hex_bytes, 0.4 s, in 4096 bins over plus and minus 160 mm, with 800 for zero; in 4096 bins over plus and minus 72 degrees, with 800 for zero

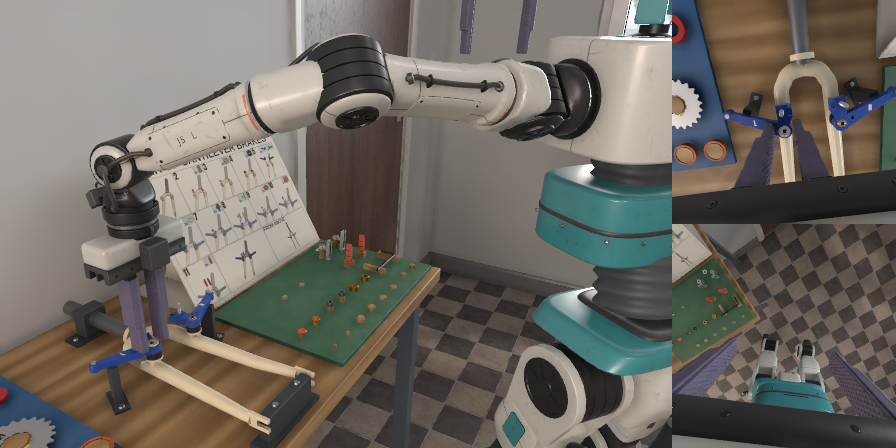R 326 43 1093, 0 100 0, 94 0 34, 128. L -264 423 617, 0 100 0, 49 0 87, 26. Base. Camera 513, 0 37 93, 100 -1 0

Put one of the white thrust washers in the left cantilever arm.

8008008008008008000007FE7FE74E800800800CA3800800800
